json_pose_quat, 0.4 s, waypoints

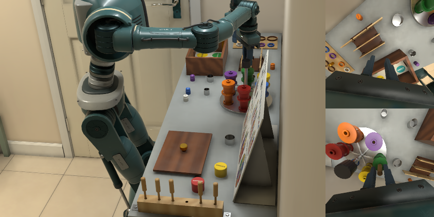R 530 -7 139, 0 0 -100, -29 96 0, 22. L 520 206 141, 0 0 -100, -83 -55 0, 29. Base. Camera 284 -1763 1009, -5 86 -52, 100 1 -8
{"right": {"position": [0.530, -0.007, 0.139], "rotation": [0.002, 0.146, -0.989, -0.002], "gripper": 0.022}, "left": {"position": [0.520, 0.206, 0.141], "rotation": [0.000, -0.881, 0.472, 0.002], "gripper": 0.029}, "base": [0.000, 0.000, 0.000]}

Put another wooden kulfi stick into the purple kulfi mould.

{"right": {"position": [0.530, -0.007, 0.158], "gripper": 0.027}}
